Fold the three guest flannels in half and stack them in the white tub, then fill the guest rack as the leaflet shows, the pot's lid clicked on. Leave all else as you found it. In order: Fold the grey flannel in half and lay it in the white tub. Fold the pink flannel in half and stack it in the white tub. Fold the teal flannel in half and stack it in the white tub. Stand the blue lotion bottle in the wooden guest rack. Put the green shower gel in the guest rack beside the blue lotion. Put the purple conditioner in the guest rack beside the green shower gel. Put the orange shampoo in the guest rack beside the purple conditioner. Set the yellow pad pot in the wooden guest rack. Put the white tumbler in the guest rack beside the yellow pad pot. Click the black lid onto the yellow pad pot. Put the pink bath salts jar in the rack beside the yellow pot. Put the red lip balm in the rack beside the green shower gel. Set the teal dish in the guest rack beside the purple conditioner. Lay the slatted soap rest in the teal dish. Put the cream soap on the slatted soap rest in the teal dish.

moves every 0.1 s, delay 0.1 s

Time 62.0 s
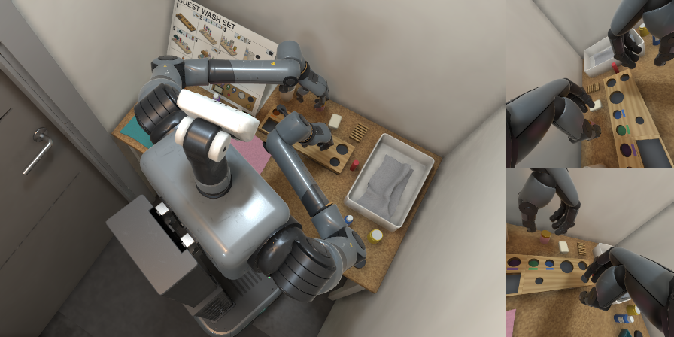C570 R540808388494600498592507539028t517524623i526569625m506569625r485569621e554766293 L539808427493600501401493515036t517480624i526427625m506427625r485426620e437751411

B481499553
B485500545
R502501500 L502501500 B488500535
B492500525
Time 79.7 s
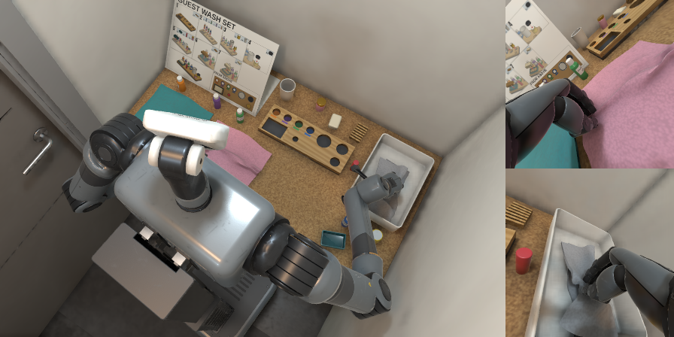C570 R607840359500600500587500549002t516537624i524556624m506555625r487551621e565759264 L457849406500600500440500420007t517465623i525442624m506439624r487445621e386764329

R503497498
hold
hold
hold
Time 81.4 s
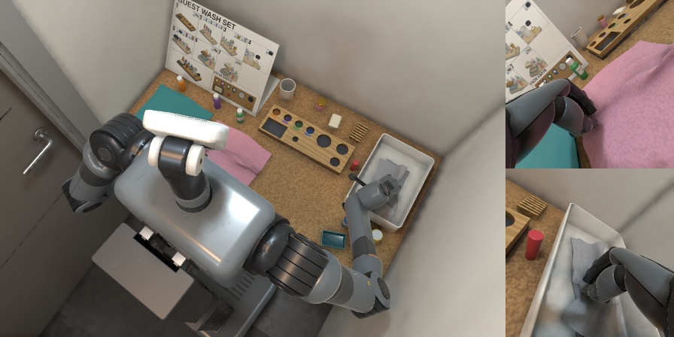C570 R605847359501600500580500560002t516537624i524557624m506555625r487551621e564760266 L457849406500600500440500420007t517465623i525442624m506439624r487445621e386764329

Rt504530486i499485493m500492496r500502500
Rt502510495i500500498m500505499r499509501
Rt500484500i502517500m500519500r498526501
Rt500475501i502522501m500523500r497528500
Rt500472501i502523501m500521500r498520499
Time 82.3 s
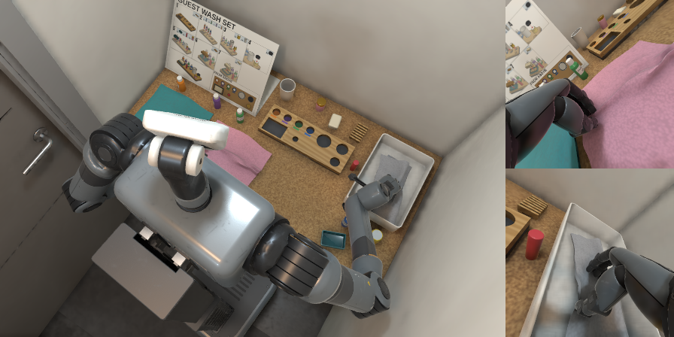C570 R605847359500600500580500560064t517505622i527586624m506586624r484581621e564760265 L457849406500600500440500420007t517465623i525442624m506439624r487445621e386764329

Rt500521500i499489500m500495500
Rt501535496i498481499m500490500
Rt502536493i498479497m500488499
Rt502525493i499483497m500487499r500495500
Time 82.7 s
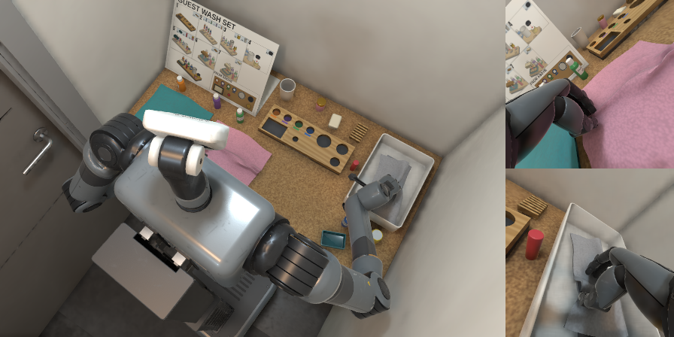C570 R605847359500600500580500560031t518529621i526573624m506579624r485579621e564760265 L457849406500600500440500420007t517465623i525442624m506439624r487445621e386764329

Rt501508498m500490499r501490500
Rt499496503i500498501m500493500r501488500
Rt499491504i500500501m500497501r501490500
Rt499491504i500501501m500498501r501493500
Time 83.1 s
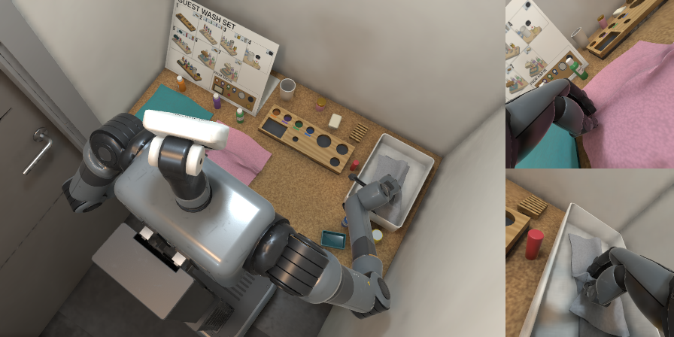C570 R605847359500600500580500560010t518539620i525563623m506568623r486567621e564760265 L457849406500600500440500420007t517465623i525442624m506439624r487445621e386764329

Rt499493503i500501501r500495500
Rt499495502
Ri500501501r500498500
Rt500498501m500499501r500498500
Rt500498501
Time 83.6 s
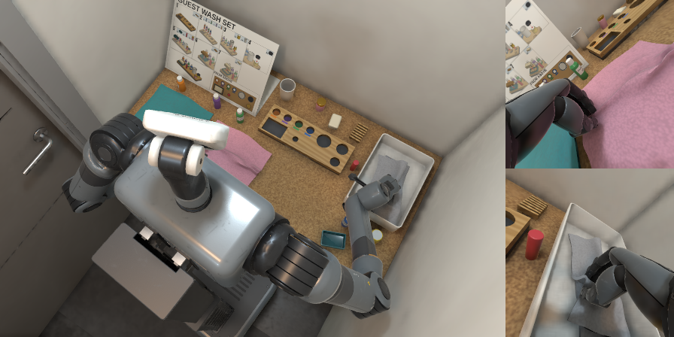C570 R605847359500600500580500560017t517531623i525564624m506566624r486561621e564760265 L457849406500600500440500420007t517465623i525442624m506439624r487445621e386764329

R499499500
R499494500500502500500m500498500r500498500
R499489501500504500500
R499483501500506500500i500499500e504496497
R497479502500508500500
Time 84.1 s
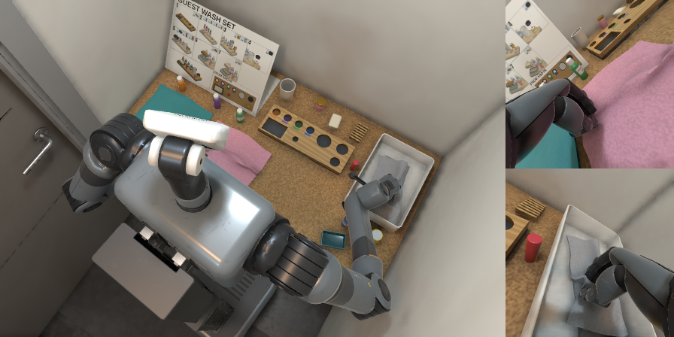C570 R605843359500600500582500557018t517530624i525564624m506565625r486559621e565759264 L457849406500600500440500420007t517465623i525442624m506439624r487445621e386764329

R494476504500509500500t500498500i500501500m500501500r500505500
R491476506500509500500t500492500i501507500m500507500r499512500
R489476508500508500500t500487500i501513500m500512500r498517500
R487477508499508500500t500486500i501515501m500514500
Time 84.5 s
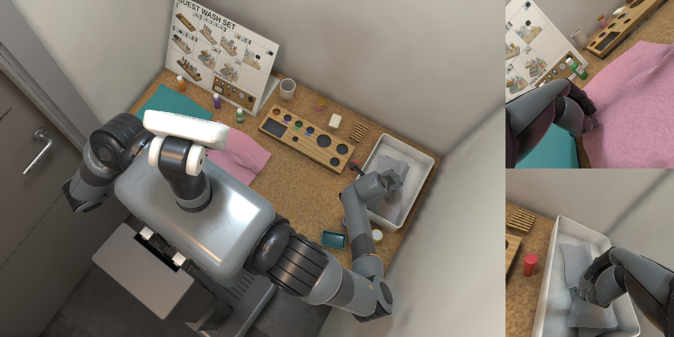C570 R603834361500600501588499547021t517528624i525565624m506566625r486564621e565759263 L457849406500600500440500420007t517465623i525442624m506439624r487445621e386764329

R487477509499509500500t500490500r499511500
R487479509500508500500e500502508
R488482508500507500500i500501500
R491485506499506500500
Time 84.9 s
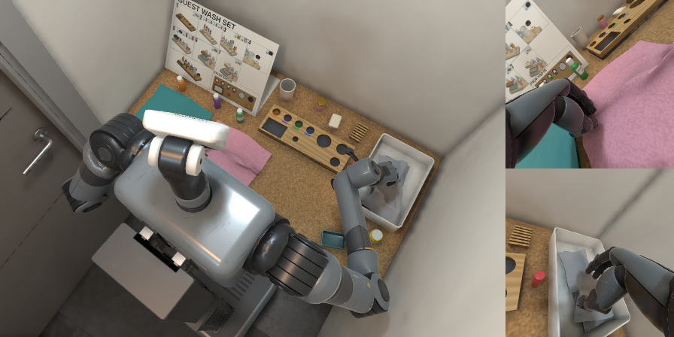C570 R597825364500600501594500535049t517514624i527580625m506580625r485579621e564760266 L457849406500600500440500420007t517465623i524442624m506439624r487445621e386764329

R493489504499504500500
R496493503500502500500
hold
hold
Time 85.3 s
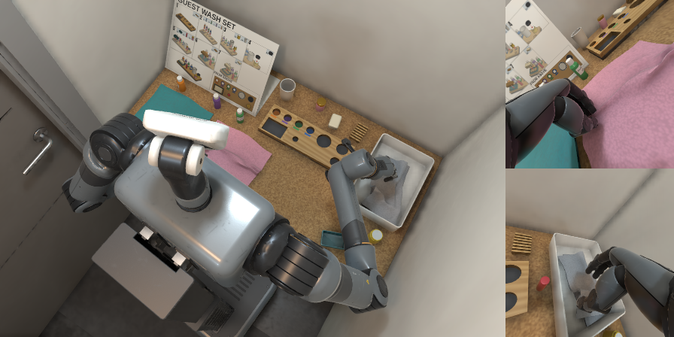C570 R594820366500600500596500529050t517514624i527580625m506580625r484580621e564761268 L457849406500600500440500420007t517465623i524442624m506439624r487445621e386764329

hold
R499500501
Re488508501
Re479515501
Re477516501
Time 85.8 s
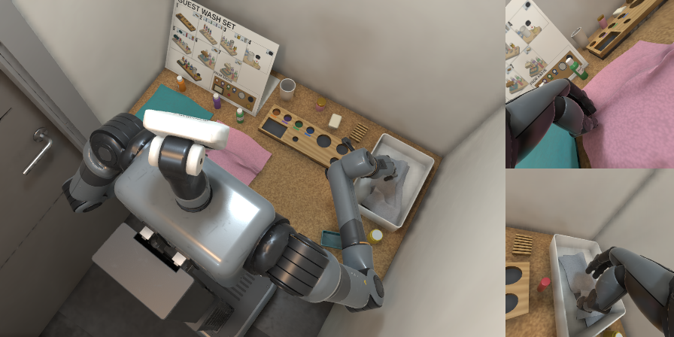C570 R594819366500600500596500529050t517514624i527580625m506580625r484580621e562762268 L457849406500600500440500420007t517465623i524442624m506439624r487445621e386764329

hold
hold
R501500500
hold
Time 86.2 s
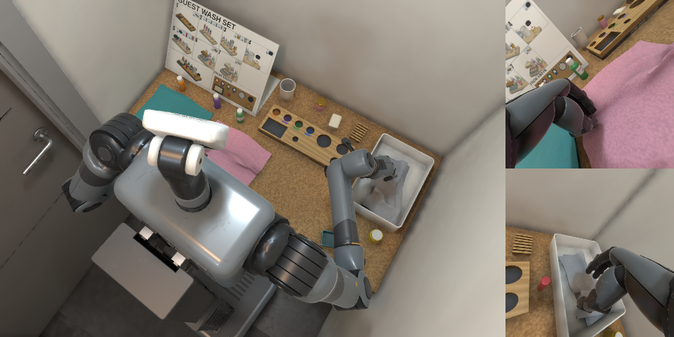C570 R594820366500600500596500529050t517514624i527580625m506580625r484580621e556766269 L457849406500600500440500420007t517465623i524442624m506439624r487445621e386764329

R500500500
hold
R502504498500498500500
R506509496500496500500
R510515493500494500500
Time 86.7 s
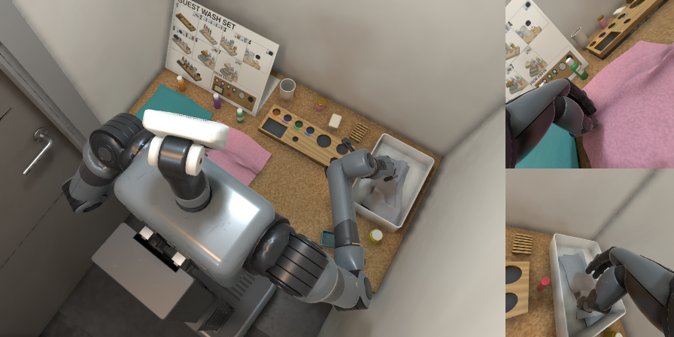C570 R594821366500600500595500531050t517514624i527580625m506580625r484580621e556766267 L457849406500600500440500420007t517465623i524442624m506439624r487445621e386764329

R513520491500491500500
R514522490500490500500
R515522490500490500500
R513523491500490500500
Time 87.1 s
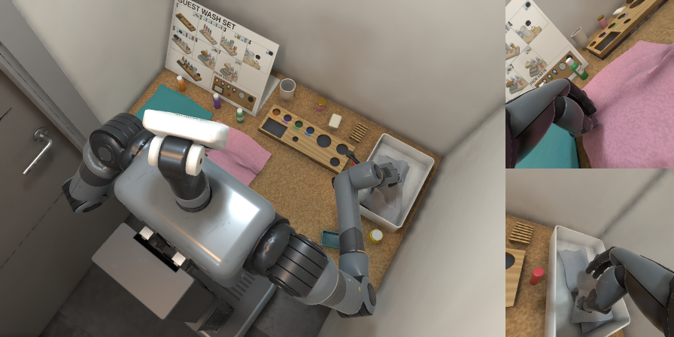C570 R600829362500600500590500543050t517514624i527580625m506580625r484580621e558764263 L457849406500600500440500420007t517465623i524442624m506439624r487445621e386764329

R511524492501491500500
R507525494501493500500
R504526496500495500500
R502523498
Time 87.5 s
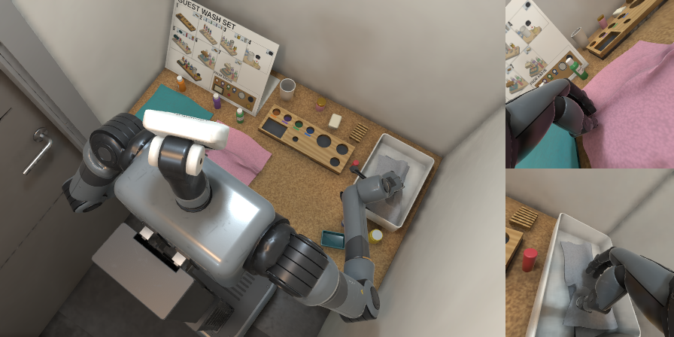C570 R604839359500600500585500553050t517514624i527580625m506580625r484580621e559763262 L457849406500600500440500420007t517465623i524442624m506439624r487445621e386764329

R500516500500499500500
R499508500
hold
R500501500
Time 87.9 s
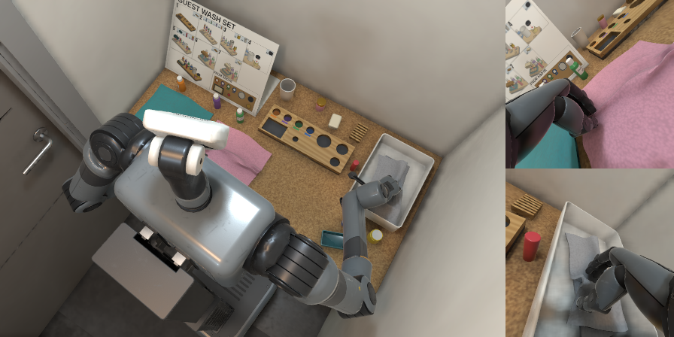C570 R605846358500600500583500556050t517514624i527580625m506580625r484580621e558765265 L457849406500600500440500420007t517465623i524442624m506439624r487445621e386764329

hold
hold
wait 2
R500501500
hold
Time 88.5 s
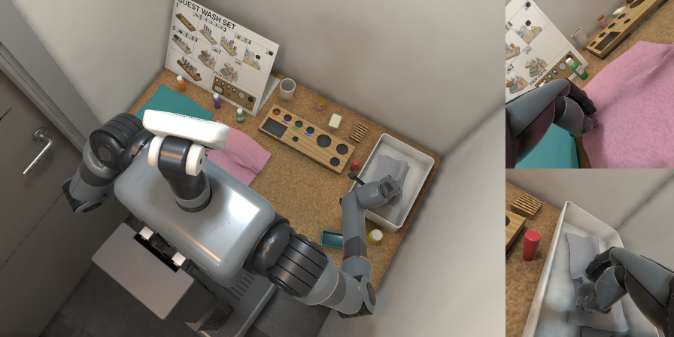C570 R605846358500600500583500555050t517514624i527580625m506580625r484580621e557765265 L457849406500600500440500420007t517465623i524442624m506439624r487445621e386764329

R500502500
hold
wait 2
R500501501
R500503501i500501499
